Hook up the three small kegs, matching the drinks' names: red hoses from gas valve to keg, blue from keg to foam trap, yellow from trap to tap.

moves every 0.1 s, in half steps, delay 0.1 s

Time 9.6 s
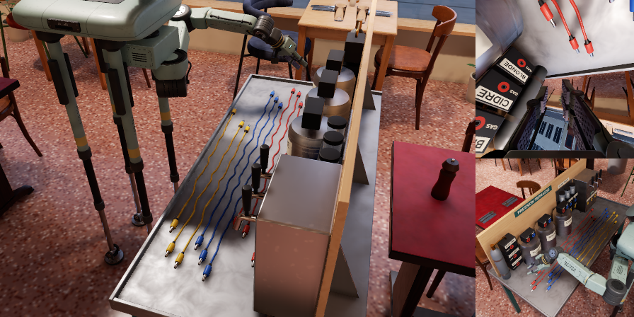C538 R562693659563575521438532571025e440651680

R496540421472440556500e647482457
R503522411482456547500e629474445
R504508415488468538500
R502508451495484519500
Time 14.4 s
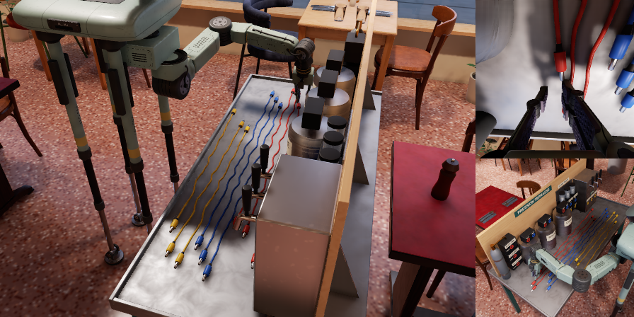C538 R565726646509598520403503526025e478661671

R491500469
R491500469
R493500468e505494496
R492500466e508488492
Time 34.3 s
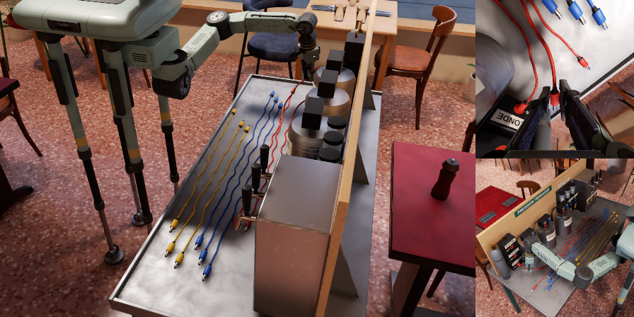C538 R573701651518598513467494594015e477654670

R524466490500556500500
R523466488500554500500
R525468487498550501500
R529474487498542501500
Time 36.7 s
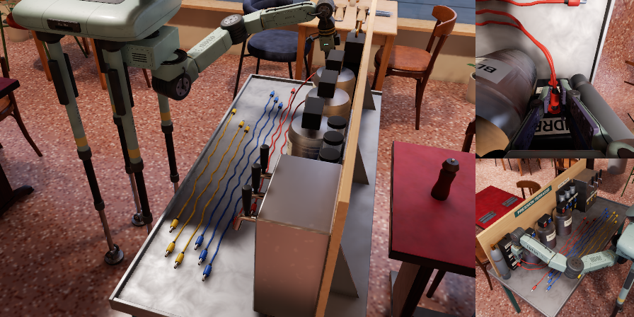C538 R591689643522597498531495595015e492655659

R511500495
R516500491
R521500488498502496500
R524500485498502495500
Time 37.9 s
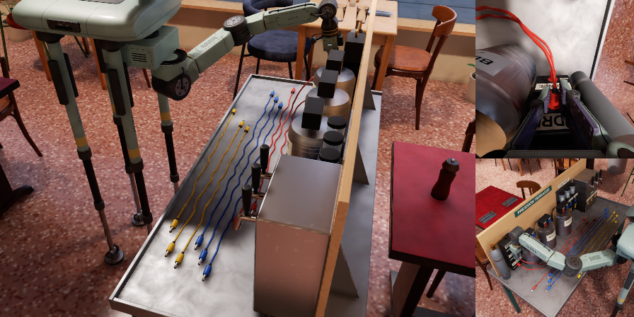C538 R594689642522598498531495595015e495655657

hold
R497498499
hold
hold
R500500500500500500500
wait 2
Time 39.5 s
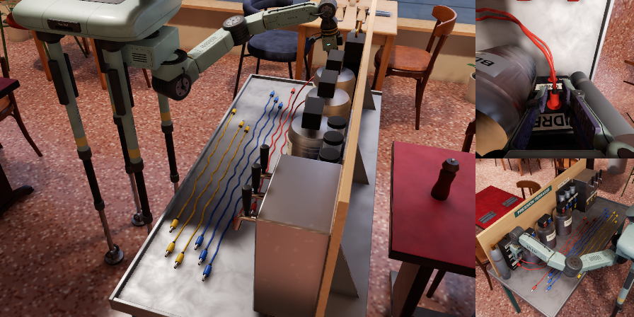C538 R593689643522598498531495595026e494655657

R476474510501492502500
R467474515501480502500
R460480522498468501500
R454490529498458501500e457480526
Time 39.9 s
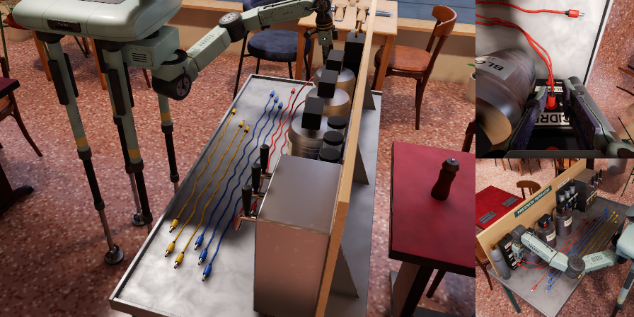C538 R586683646522598501517495598026e488652661

R450498535501448502500
R448502536501442502500
R449504538499440503500
R449504538499440503500
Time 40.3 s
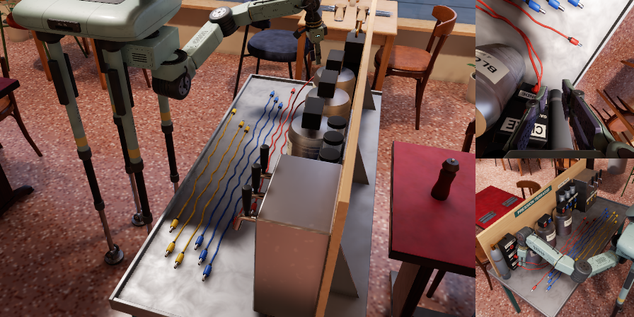C538 R574683654518598510475495597026e479649666

R448506536499440503500e464484513
R450508535499442503500e464484512
R453516536499442503500e468492512
R462534532499442503500e477502512
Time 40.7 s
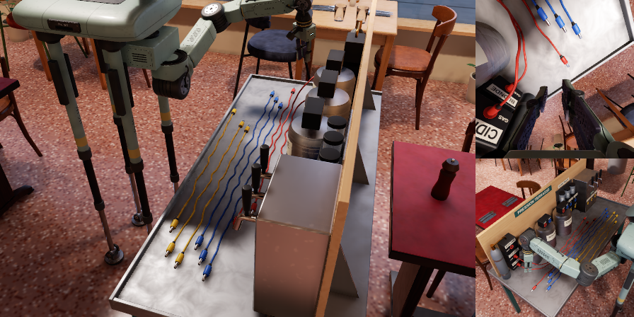C538 R563685662511598516435495576026e471646670

R471558528499444503500e484514514
R482582523498446501500e491526515
R490594517498452501500
R497584512498462501500
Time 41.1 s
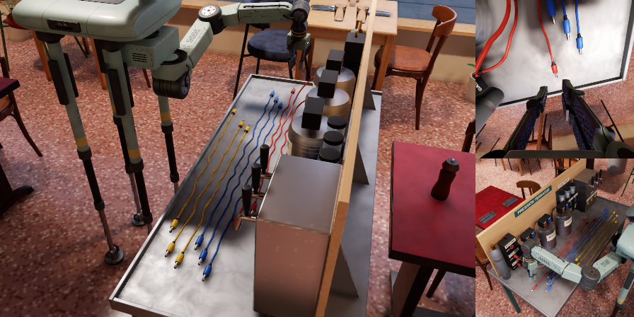C538 R559701668503598518410495544026e469651673

R498568510500470500500
R500538504500484500500
R499518503500492500500
R501506502
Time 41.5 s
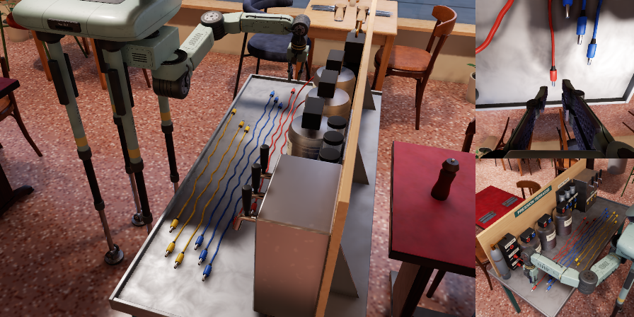C538 R558712669500598518405494530026e470656674

hold
hold
hold
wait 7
R499510494
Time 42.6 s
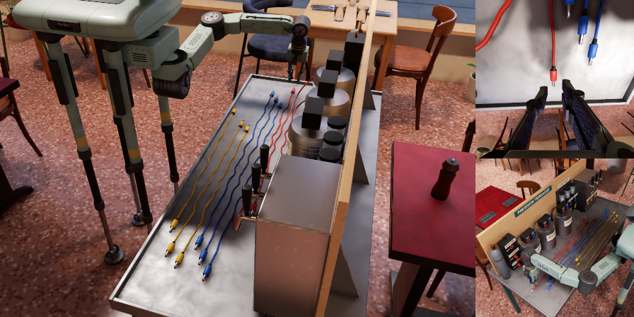C538 R559712669500598518405494530026e470657674

R496522486e498500501
R494542481500498500500
R493554479
R494556485500498500500
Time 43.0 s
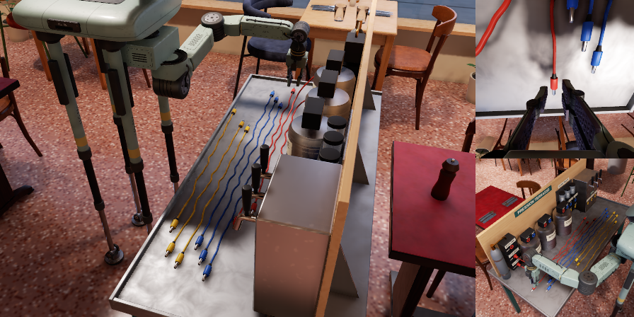C538 R557720665500598518404494529026e470659675

R498546495
R499530498
R500514500
R500504500
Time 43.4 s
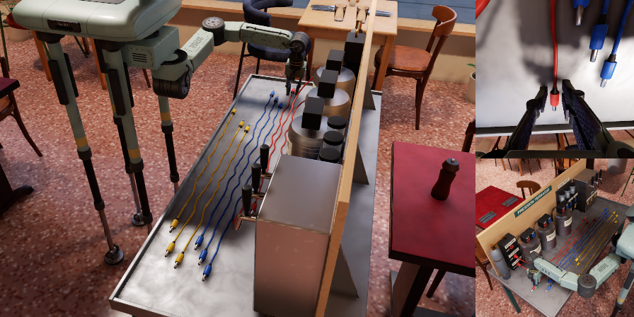C538 R557727664500598518404494528026e470663676

hold
R500502500500500500474
hold
hold
hold
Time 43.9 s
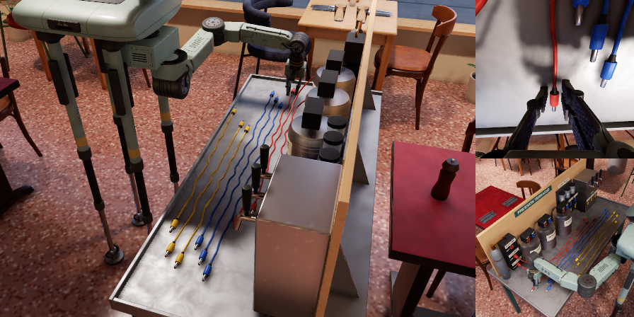C538 R557727664499598518404494528018e470663676

hold
hold
hold
hold
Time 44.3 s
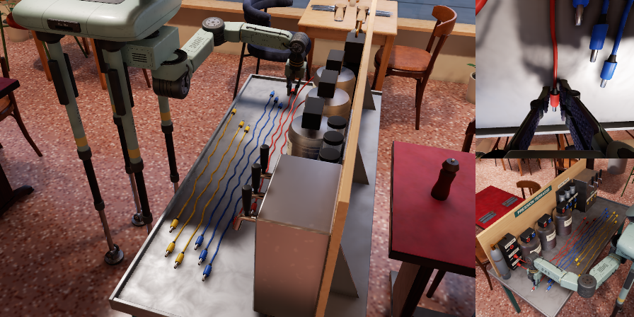C538 R557727664499598518404494528016e470663676

hold
hold
R502496499
R502490499
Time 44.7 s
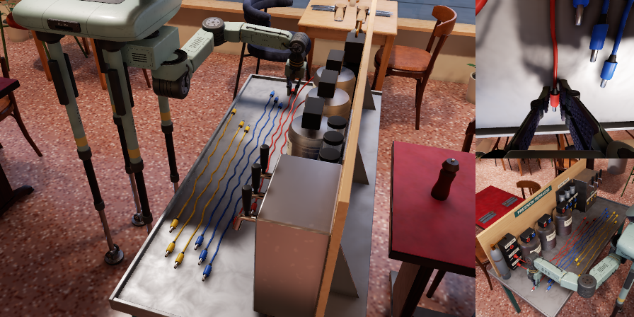C538 R557727664499598518404494528015e470663676

R500474500501502502500e498482496
R497458499501506502500e496472495
R495442498501518502500e491468495
R492434497501528502500e488468497
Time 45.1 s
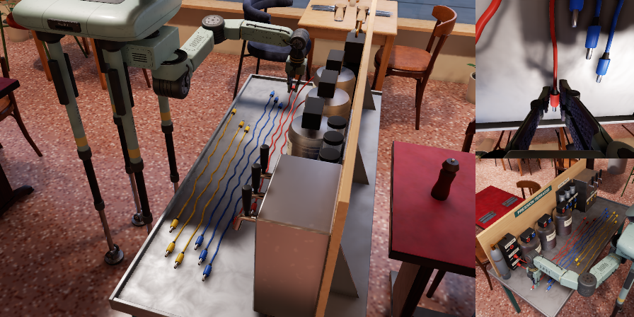C538 R557720664500598518405494532015e469658675

R494430492502540504500e489470496
R499432487502550505500e495472493
R509434485504556505500e502474490
R518434481504556505500e510474487
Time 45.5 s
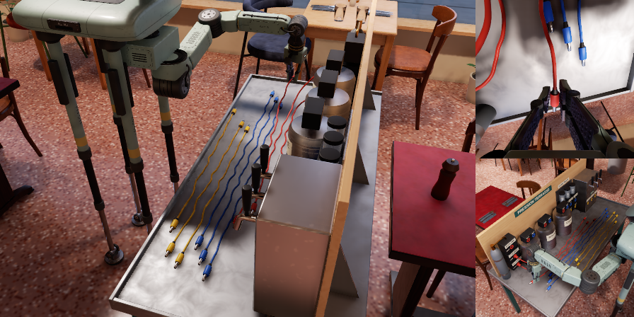C538 R556705662503598519421491561015e467652673

R523436479504558505500e515476485
R527436477504558505500e519480483
R529434476505558502500e518478481
R529436476505558502500e518478481
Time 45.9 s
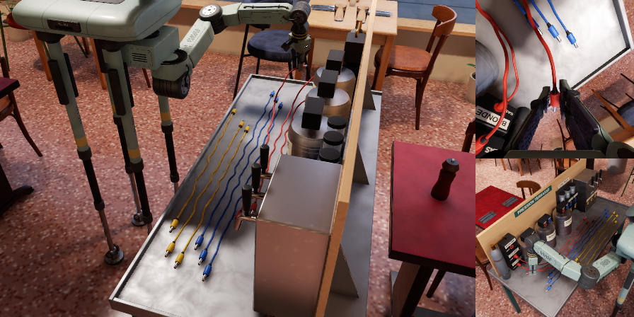C538 R561692658508598520451487586015e470648671

R533432475505558502500e522480480
R539436474505556502500e529482476
R549438472506556499500e535482469
R556440469506554499500e543484464
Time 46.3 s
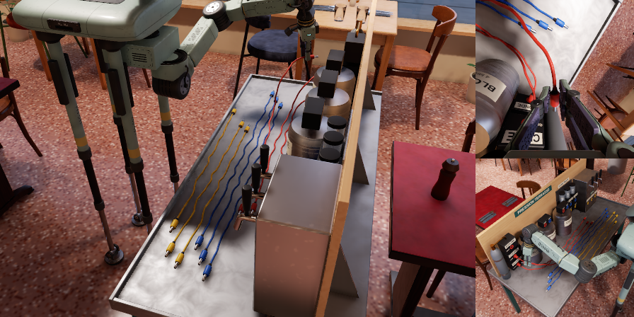C538 R568678652516597518492483598015e475643666

R559450470504544498500e548490461
R559464474504532498500e548492459
R550480480504518498500e540494463
R539490485502508499500
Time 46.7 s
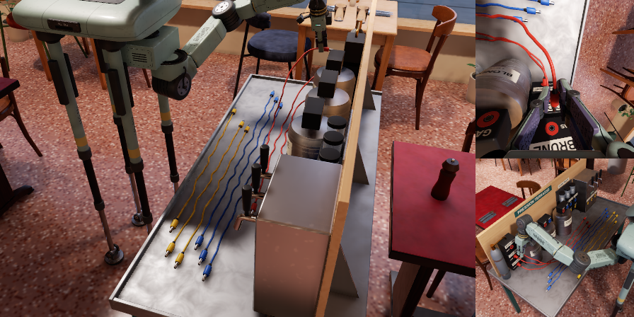C538 R582666645522597514527480594015e488640655

R523498492
R510500498
R503500501
hold
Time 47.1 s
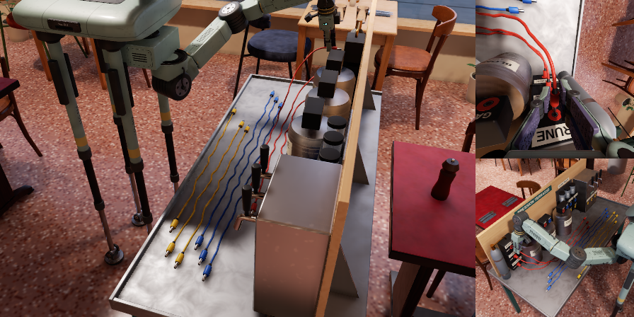C538 R587666644522596514528480594015e491641652

R500500500500502500500
hold
hold
hold
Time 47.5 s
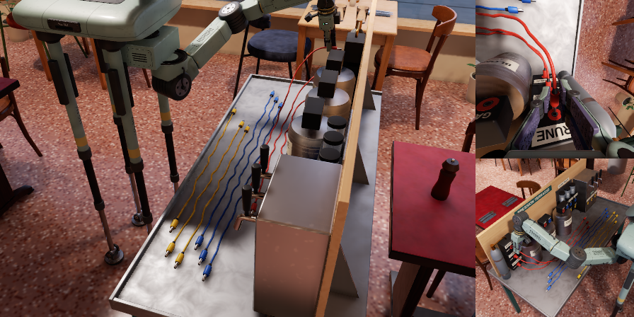C538 R587666644522596514529479594015e491641652

hold
R505500498
R512500497
R517502495
R519500494502500499500
R517500495
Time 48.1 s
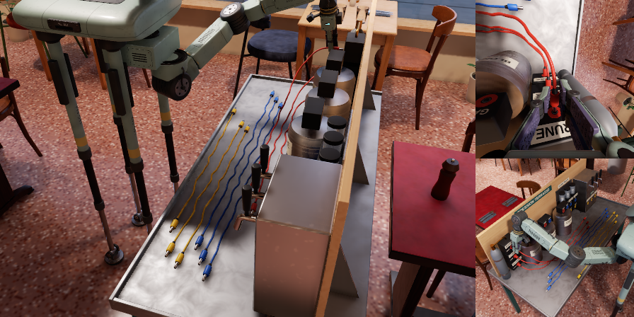C538 R589666643522596514529480594015e494641649

R513500494
R509500496499502498500
hold
hold
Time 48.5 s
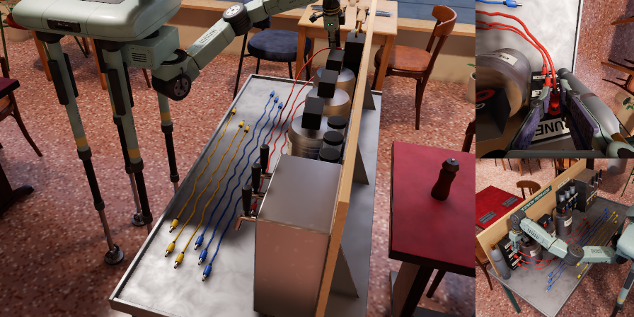C538 R591666643522596515529479593015e496641648

hold
R508500494
R514500492
R521500488
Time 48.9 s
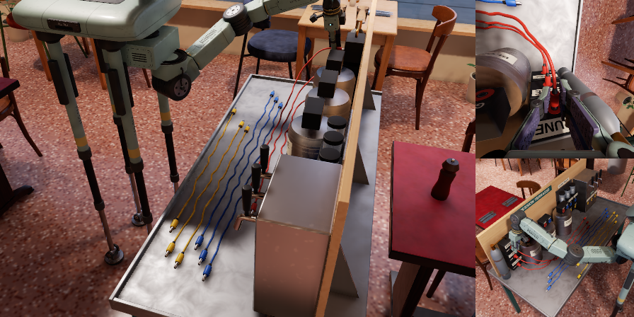C538 R591666643522596515529479593015e496641648

R524502485498502496500
R528502483499504492500
R530502483
R524502485
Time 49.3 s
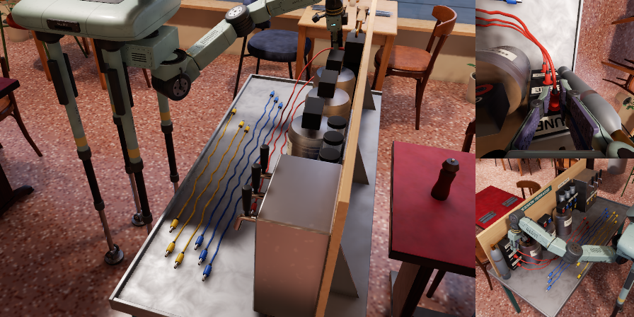C538 R594666642522596515529479593015e498642645

R522502486
R515502489498502495500
R508500494498502496500
R504500498500502500500
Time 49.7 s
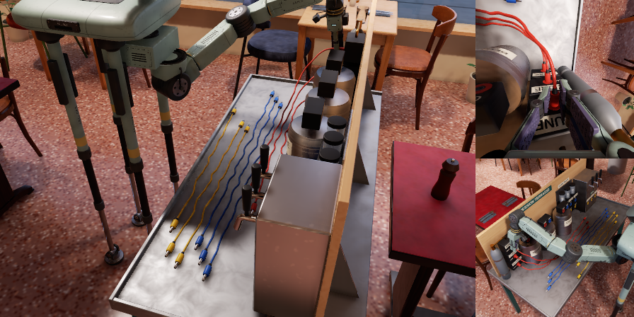C538 R594666642521596515528479594015e498642645

R498498501500500500500e496492500
R496498502500500500500
hold
hold
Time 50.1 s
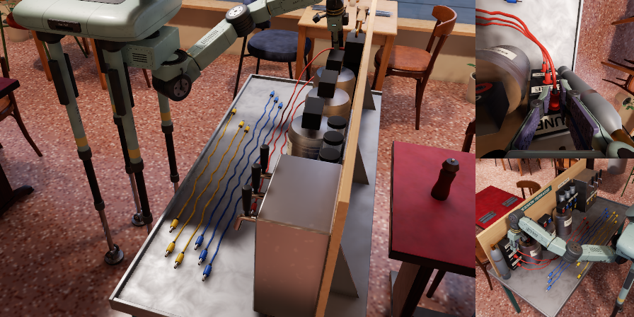C538 R594666642521596515528479594015e498641645

R500498500
hold
hold
hold
R500500500
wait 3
R500500500500500500510
hold
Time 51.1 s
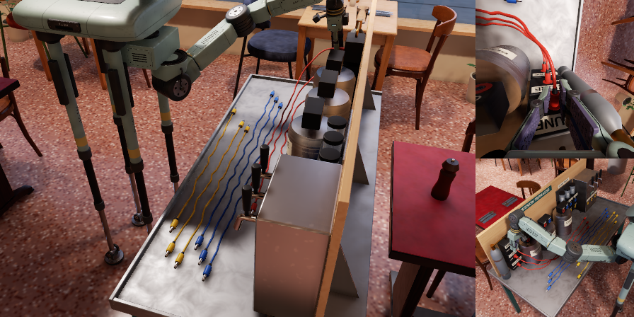C538 R594666642521597515528479594017e498641645

hold
R500500500
hold
R496496502
R491490500
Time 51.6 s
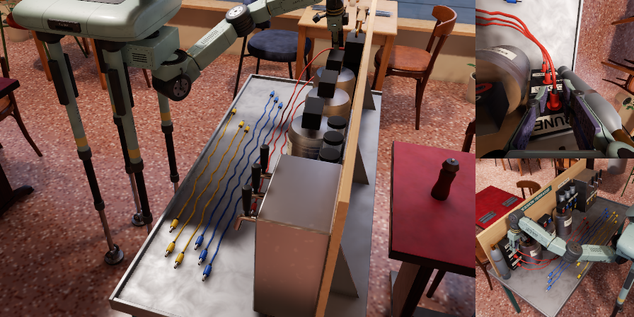C538 R594666642521597515528479594026e498641645

R482482495500502500500
R473480488500504500500
R456484474499508503500
R437494456499514503500
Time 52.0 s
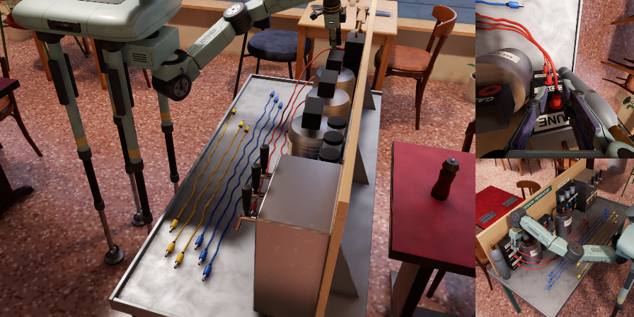C538 R589662640522597515531479593026e493639649

R422508436499520503500e445496548
R411524423497524503500e445502548
R410532415495528504500e456510544
R410536409495530504500e468518536
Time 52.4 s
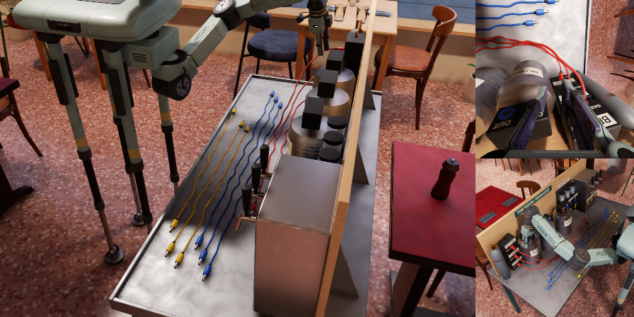C538 R571665625523597511545480587026e482639659

R416536404496530506500e483514521
R424538396496530506500e498514510
R435538391496530506500e513514499
R438540385496532506500e526512489
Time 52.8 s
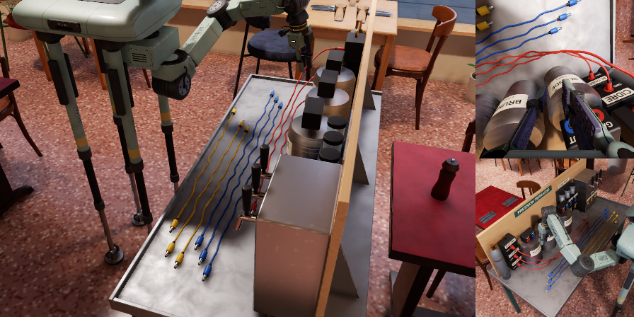C538 R556671607522597505562482577026e480641662

R442540383498532505500e535510480
R441540382498534505500e543508473
R442540383498532505500e546508466
R442540383496532506500e551508458
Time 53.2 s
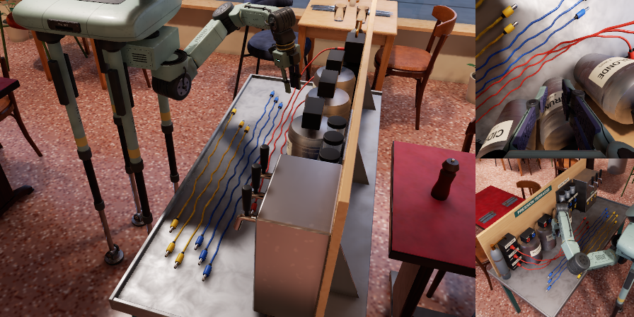C538 R542680582520598499579485560026e486643658

R442540383496532506500e554506450
R443538385497532503500e569526439
R443538385497532503500e577538427
R441540382498534505500e570526417
